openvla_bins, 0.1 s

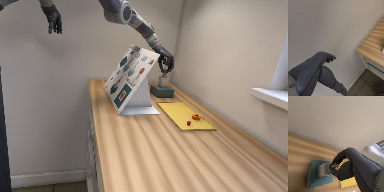R 120 -145 1151, -6 97 24, 98 10 -15, 10, tips 15 34 124, 24 58 125, 7 60 126, -10 43 56, -22 42 51. L -467 -340 1063, -11 95 30, -1 30 -95, 96, tips 15 12 123, 21 -106 124, 4 -106 125, -13 -107 122, -28 -104 102. Base. Camera 1184, 12 -95 -30

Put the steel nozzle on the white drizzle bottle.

128 130 129 128 128 128 0 128 128 128 128 128 128 128 128 128 128 128 128 128 128 128 128 128 128 128 128 128 255 128 128 128 128 128 128 128 128 128 128 128 128 128 128 128 128 128 128
